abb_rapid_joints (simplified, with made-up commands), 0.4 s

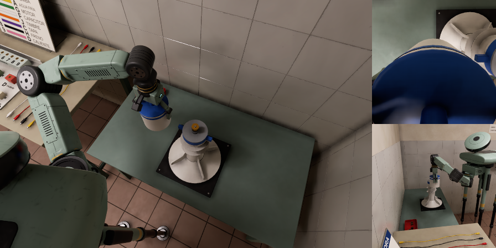R joints -36 113 61 118 55 102 108, 522 -185 374, 0 0 -100, -35 -94 0, 108. Torso joints 610. Base. Camera 129 -365 1029, 47 8 -88, 11 -99 -3
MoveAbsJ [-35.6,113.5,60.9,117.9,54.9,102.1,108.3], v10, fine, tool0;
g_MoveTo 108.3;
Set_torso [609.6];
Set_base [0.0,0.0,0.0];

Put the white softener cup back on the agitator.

MoveAbsJ [-18.3,119.3,61.2,104.5,53.1,106.5,101.0], v300, fine, tool0;
g_MoveTo 100.0;
Set_base [-0.1,-0.1,0.0];
